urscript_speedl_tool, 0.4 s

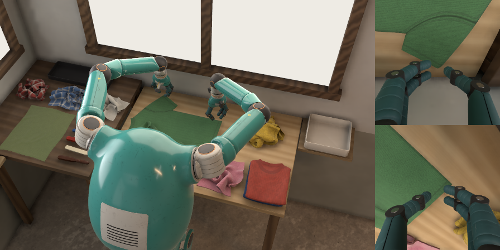R 106 1587 1452, 0 100 0, 88 0 47, 22, tips 0 -20 146, 12 19 147, -12 19 147. L -162 1576 1616, -1 98 20, -96 -7 28, 21, tips 0 20 145, 12 -19 146, -12 -19 147. Base. Camera 2407, -2 75 66, 100 2 0

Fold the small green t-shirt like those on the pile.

speedl(in_tool([0.001, 0.003, 0.013, 0.00, 0.00, 0.00]), a=5) # right
rq_move(211) # right
set_thumb([0.000, 0.000, 0.000]) # right
set_index([0.000, 0.000, 0.000]) # right
set_middle([0.000, 0.000, 0.000]) # right
speedl(in_tool([-0.006, -0.002, 0.019, 0.10, 0.01, 0.00]), a=5) # left
rq_move(212) # left
set_thumb([0.000, 0.000, 0.000]) # left
set_index([0.000, 0.000, 0.000]) # left
set_middle([0.000, 0.000, 0.000]) # left
set_base([0.000, 0.000, 0.000])
